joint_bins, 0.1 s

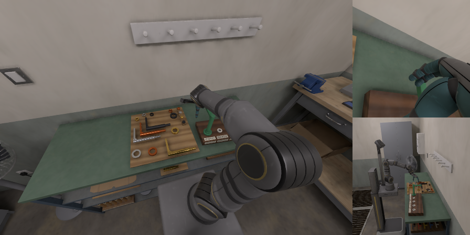R joints -42 -11 -48 120 -44 43 61, 444 -113 224, 1 -1 -100, 75 -66 1, 73, tips 12 -3 104, 18 82 106, 3 82 105. Torso joints 576. Base. Camera 16 138 688, 66 -18 -73, -26 -97 0

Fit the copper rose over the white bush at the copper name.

126 128 139 134 123 129 142 232 128 128 128 128 128 128 128 128 128 128 128 128 128
